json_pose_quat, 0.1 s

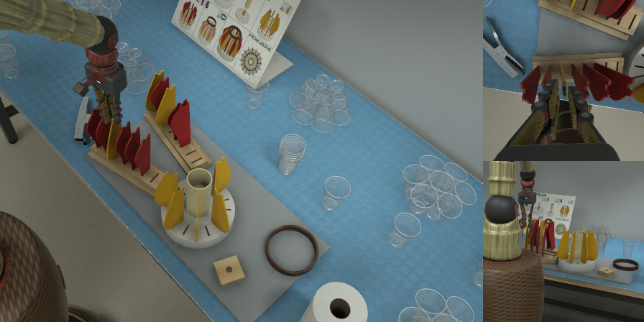R 453 295 1051, 0 -1 -100, 51 -86 0, 14. Base. Camera 293 -598 2096, 32 49 -81, 90 -44 9
{"arm": {"position": [0.453, 0.295, 1.051], "rotation": [0.003, 0.964, 0.266, -0.003], "gripper": 0.014}, "base": [0.000, 0.000, 0.000]}

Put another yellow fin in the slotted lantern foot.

{"arm": {"position": [0.450, 0.297, 1.042], "rotation": [0.002, 0.964, 0.266, -0.002]}}
